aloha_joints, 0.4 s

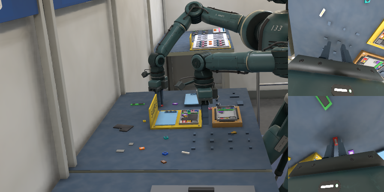R joints -65 144 28 85 122 -49 67, 511 -319 15, 0 0 -100, -66 -75 0, 13. L joints 94 43 -97 104 -89 84 -134, 456 179 96, 1 0 -100, -24 -97 0, 32. Torso joints 344. Base. Camera 878 1441 592, -16 -95 -29, -98 19 -9
[1.634, 0.759, -1.699, 1.808, -1.548, 1.473, -2.343, 0.29, -1.140, 2.516, 0.490, 1.475, 2.127, -0.860, 1.166, 0.12, 0.344, 0.000, 0.000, 0.000]

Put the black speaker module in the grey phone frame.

[1.634, 0.761, -1.697, 1.799, -1.545, 1.475, -2.348, 0.29, -1.127, 2.514, 0.486, 1.488, 2.125, -0.861, 1.173, 0.09, 0.344, 0.000, 0.000, 0.000]
